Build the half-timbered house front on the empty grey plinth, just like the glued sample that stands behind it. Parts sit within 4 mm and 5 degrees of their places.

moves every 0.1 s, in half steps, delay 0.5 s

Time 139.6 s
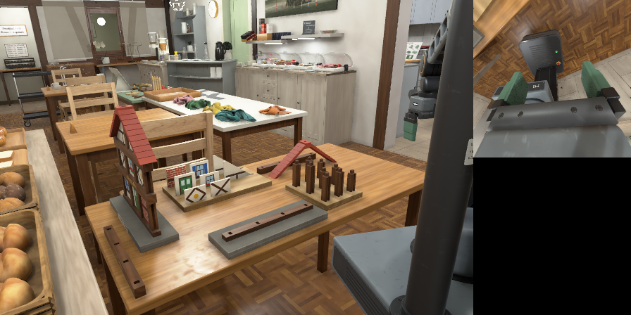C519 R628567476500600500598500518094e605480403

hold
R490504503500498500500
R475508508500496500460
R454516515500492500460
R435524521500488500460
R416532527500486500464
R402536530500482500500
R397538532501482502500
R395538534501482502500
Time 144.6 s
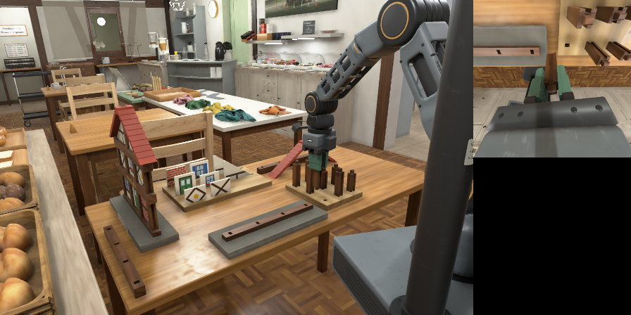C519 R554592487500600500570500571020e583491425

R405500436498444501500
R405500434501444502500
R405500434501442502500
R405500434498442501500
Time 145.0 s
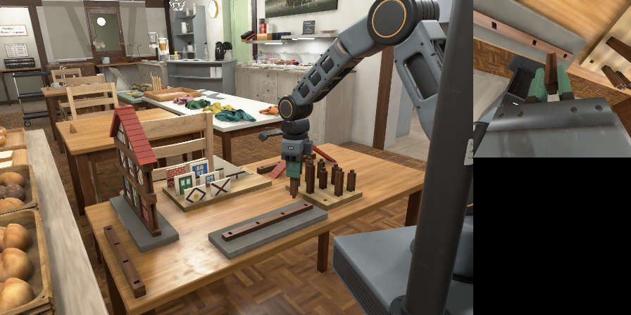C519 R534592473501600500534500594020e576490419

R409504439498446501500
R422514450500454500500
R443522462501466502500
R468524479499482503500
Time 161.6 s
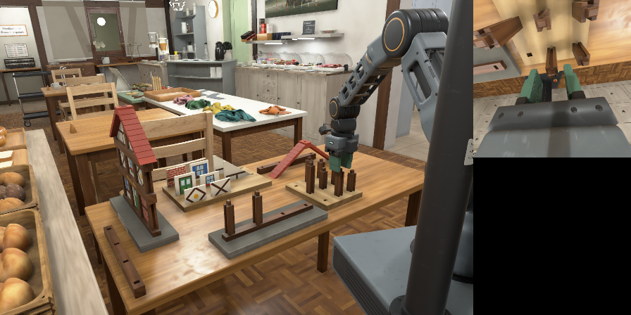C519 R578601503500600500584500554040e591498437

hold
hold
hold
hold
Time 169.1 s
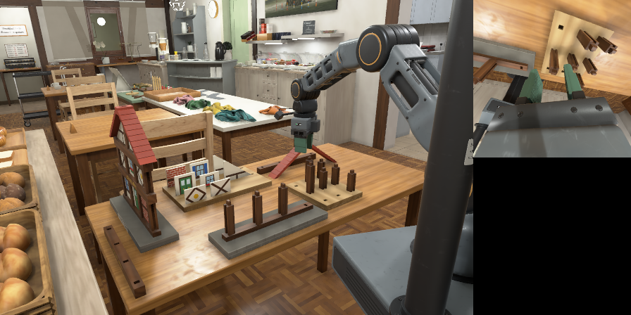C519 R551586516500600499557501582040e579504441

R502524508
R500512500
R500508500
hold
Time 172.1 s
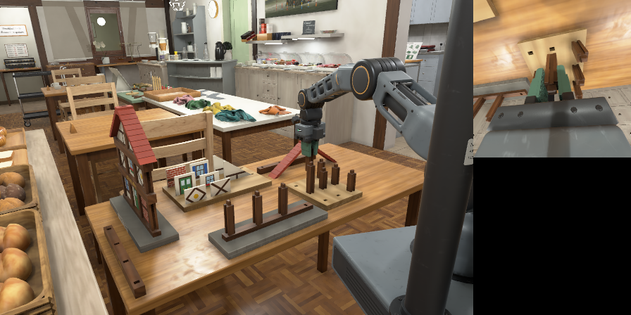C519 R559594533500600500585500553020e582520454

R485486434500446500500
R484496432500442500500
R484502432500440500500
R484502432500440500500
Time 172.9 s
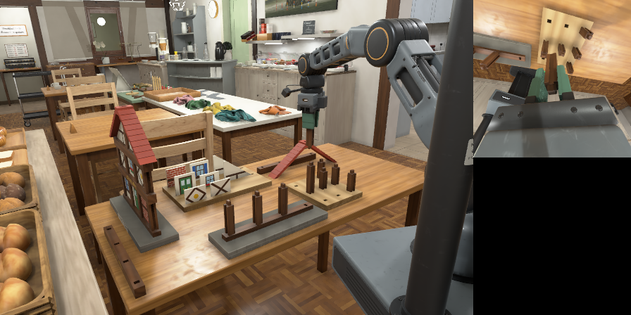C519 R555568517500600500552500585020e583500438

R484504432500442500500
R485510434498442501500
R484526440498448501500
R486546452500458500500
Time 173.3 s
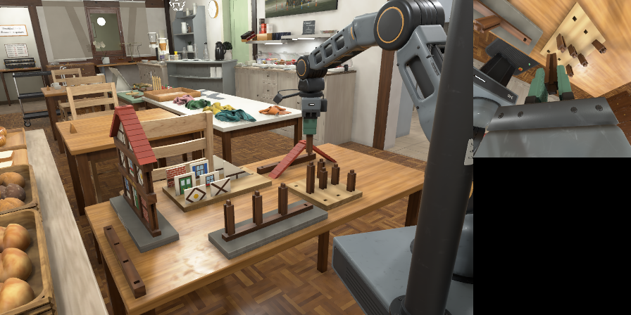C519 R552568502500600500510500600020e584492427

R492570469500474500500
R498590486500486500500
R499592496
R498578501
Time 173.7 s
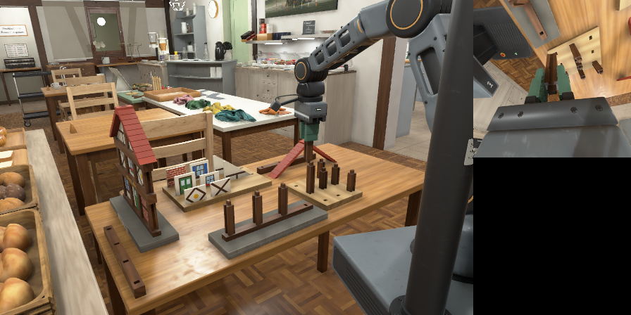C519 R548569487500600500466500594020e585486417

R500552500
R500530500
R500514500
R500506500
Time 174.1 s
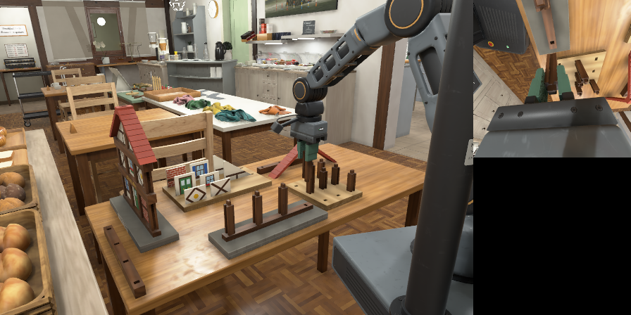C519 R547584480500600499446500584020e583487418

R500502500
hold
hold
R500502500
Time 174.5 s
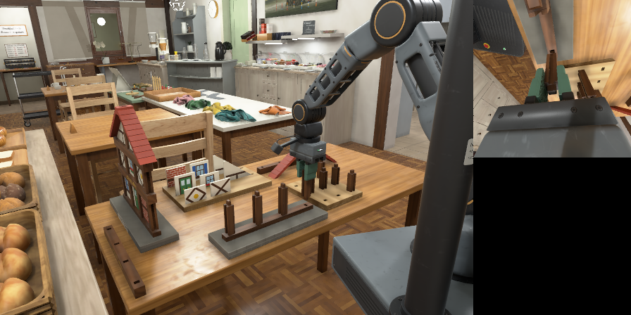C519 R546596480500600500446500584020e579491424

R500506500
R502510499
R502510499
R500508500
R498508501
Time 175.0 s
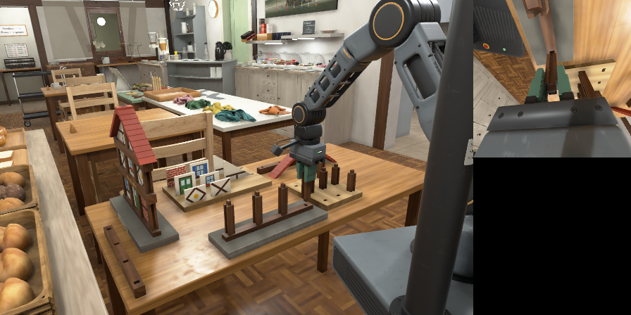C519 R546597480500600500446500584020e579491424

R500510500
R500510500
R500510500
R500510500
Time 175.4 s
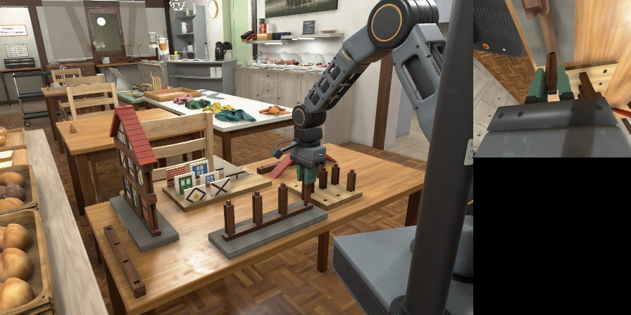C519 R547599479500600500446500584020e579492425

R500510500
R500510500
R500508500
hold
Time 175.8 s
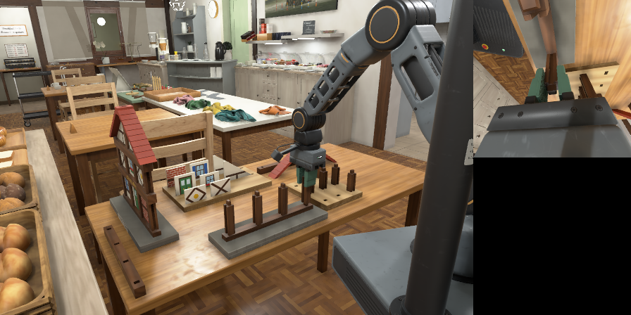C519 R546601480500600500446500584020e578492426

hold
R500502500500500500516
hold
R500500500
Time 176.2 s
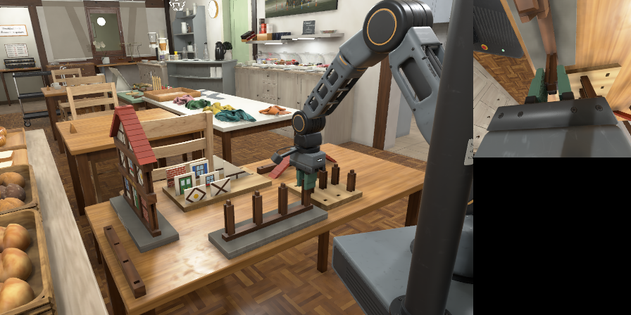C519 R546603480500600500446500584020e578493427

hold
hold
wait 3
R500482500
R500458500
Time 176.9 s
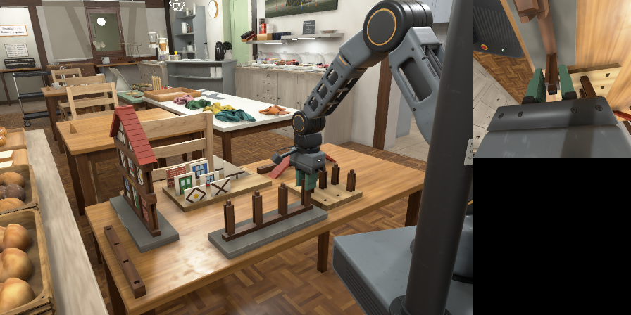C519 R546603480500600500446500584030e577493427

R500430500
R501408497
R501396497
R502396499
R500410500
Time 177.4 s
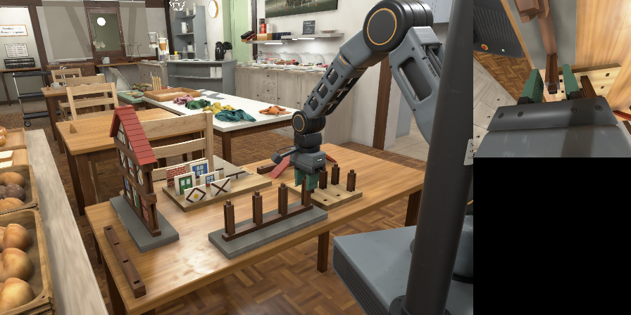C519 R546602480500600500446500584036e578493426

R500428500
R500460500
hold
hold
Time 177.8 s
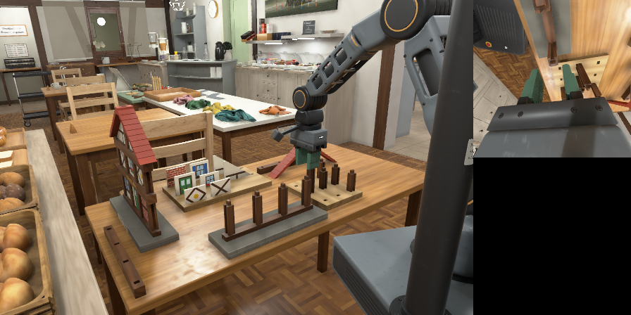C519 R547583479500600500446500584036e583487418

hold
R500500500
B500500504
B501500516
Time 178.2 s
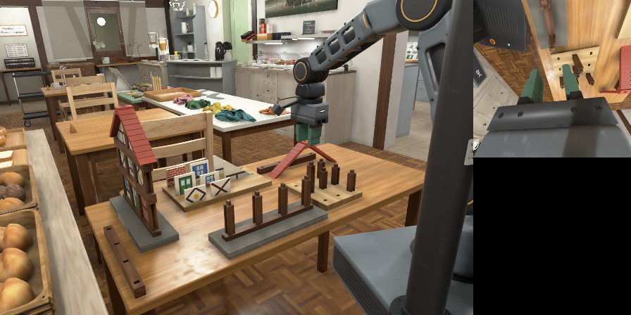C519 R547568479500600500446500584036e586484412

B502500534
R497500499 B503500550
B504500561
B504500566
R500500500 B504500568
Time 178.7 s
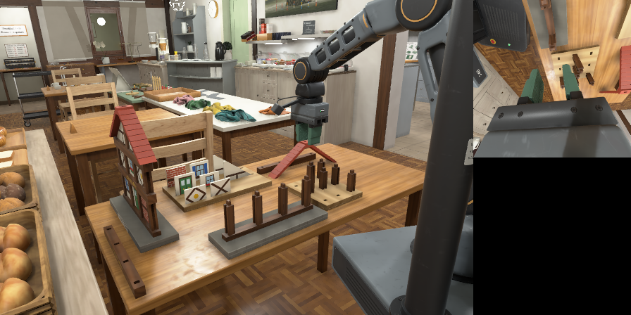C519 R546568479500600500446500584036e586484412

B503500563
B503500554
B502500539
R501500502 B502500522
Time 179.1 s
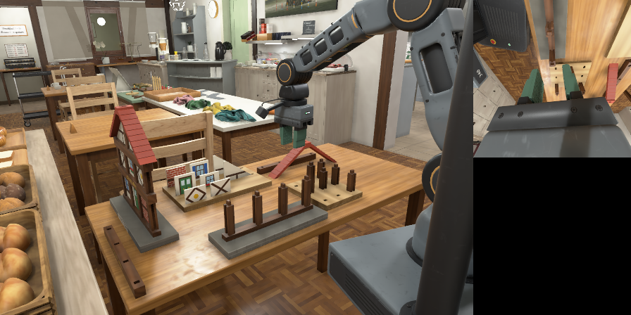C519 R532568472500600500436500577036e581484411

B501500509
R501500504 B503500506
R503500501 B507500513
B511500524
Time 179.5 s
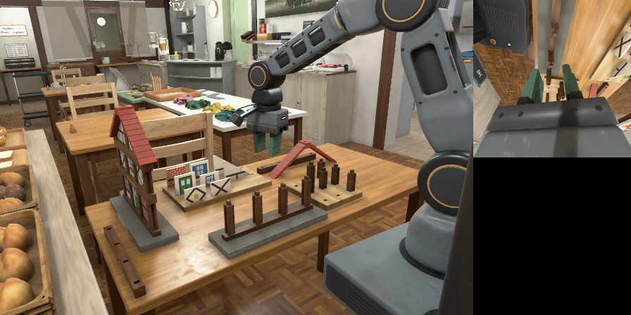C519 R514568458500600500422500563036e574484407

R497500499 B514500533
B517501541
B521501548
B524501555
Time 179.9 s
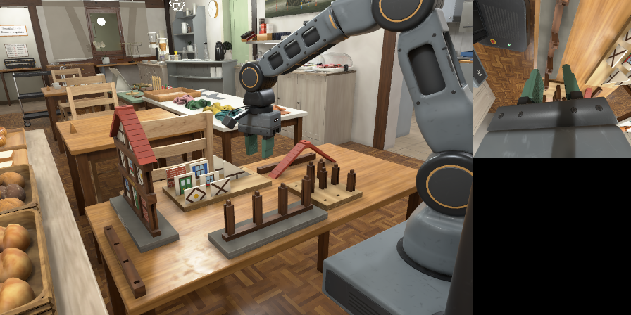C519 R511568455500600500420500559036e572484406

B527502561
B529502566
R499500498 B531502571
B533502573
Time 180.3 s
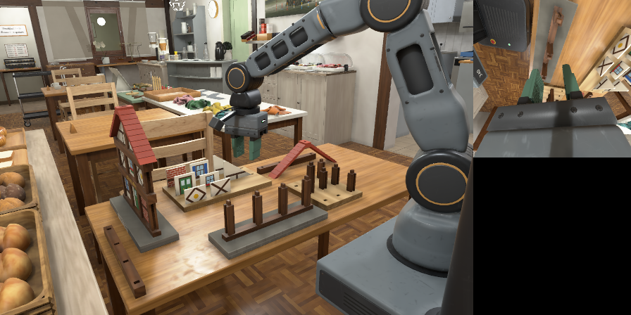C519 R500568451500600500415500552036e566484408

B535503579
B536503581
B537503583
B537503582
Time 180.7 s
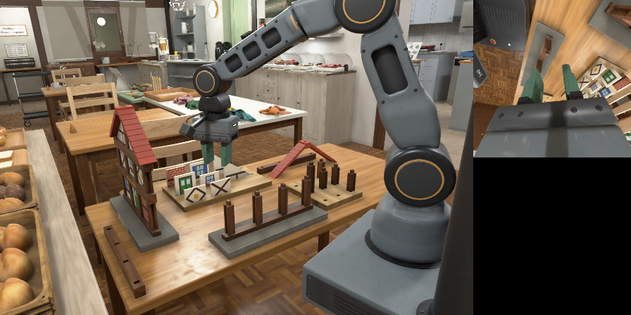C519 R482568441500600500407500536036e554484410

B537503583
B536503583
B535503578
B534503576
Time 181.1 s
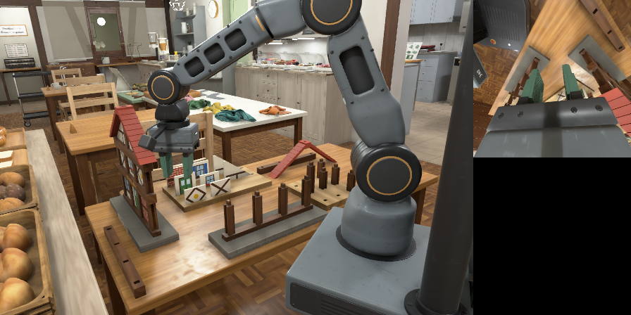C519 R461568422500600500401500513036e538484410

B533503574
B531503569
B529502563
B525502555
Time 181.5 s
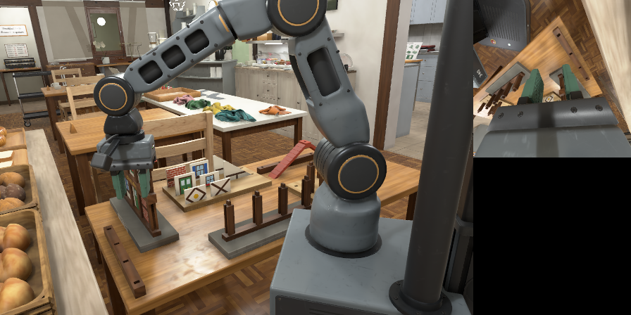C519 R443568398500600500401500488036e522484405

B523502550
B520502546
B517501537
R501500502 B513501528
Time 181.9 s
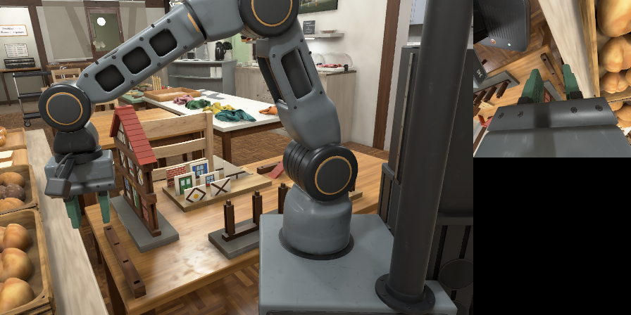C519 R434568373500600500406500466036e508484398

B509501522
B505501514
R501498502
hold
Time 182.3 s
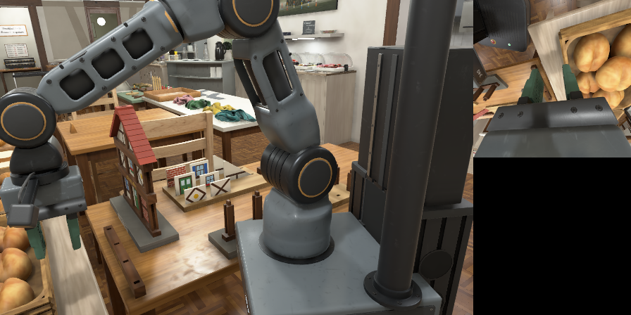C519 R430568355500600500413500452036e500484391

hold
R500500500
hold
hold
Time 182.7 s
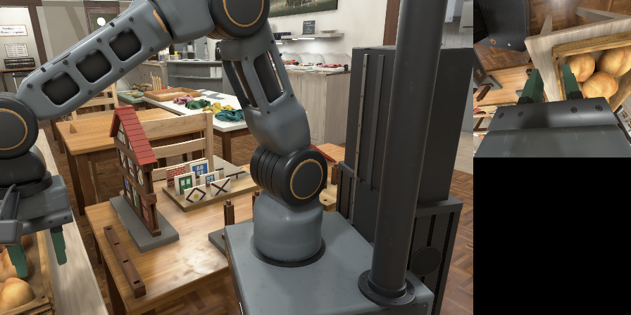C519 R429568347500600500416500446036e497484387

R501484510500506500500 B500500500
R501468523500516500500
R503462547500534500500
R503466568500548500500
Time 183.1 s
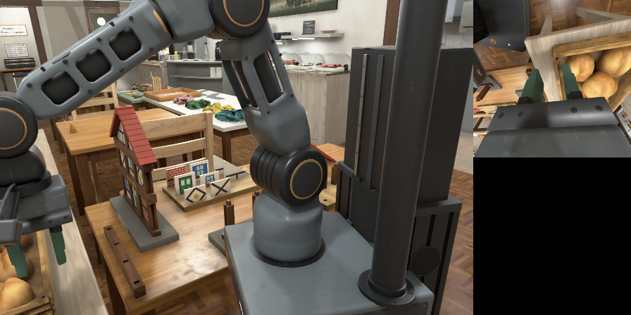C519 R429568347500600500416500446036e497484387

R505472578500556500500
R504476583500560500490
R505478585500562500500
R505478585500560500500
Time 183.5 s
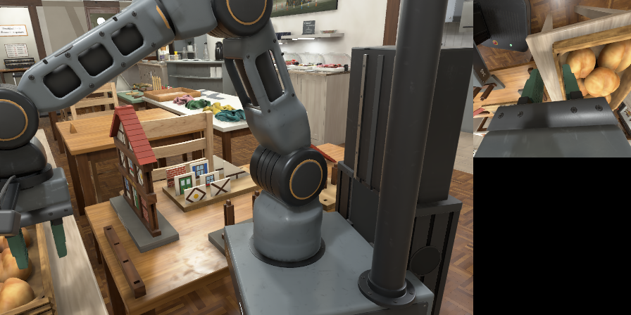C519 R429565350500600500413500451036e498483389

R504478583500560500500
R504478583502560499500
R505478585502560499500
R505478585500560500500
